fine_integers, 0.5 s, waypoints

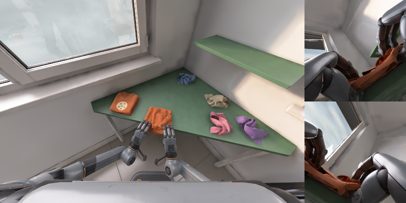R 405 -81 800, 98 7 -18, 18 1 98, 12, tips 18 33 121, 25 61 123, 6 63 123, -14 61 121. L 432 25 790, 88 -44 -19, -14 14 -98, 11, tips 18 -34 122, 25 -60 123, 6 -63 123, -14 -61 121. Base. Head 0 50. Camera 127 0 1407, 64 0 -77, 0 -100 0
40488,-8106,80030,13069,14026,11684,1202,1764,3346,12124,2480,6083,12300,560,6313,12331,-1380,6067,12101,43237,2550,78995,-9886,17309,-13771,1144,1788,-3374,12153,2476,-6035,12276,560,-6301,12335,-1380,-6080,12128,0,0,0,11,8808

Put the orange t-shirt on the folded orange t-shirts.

40492,-8094,79722,13243,14095,11693,0,1989,5488,11321,2366,4627,11873,560,5393,12062,-1366,5617,12103,43253,2568,78834,-9986,17474,-13654,0,1972,-5630,11313,2360,-4761,11953,560,-5380,12066,-1370,-5664,12129,-6,0,-2,14,8807
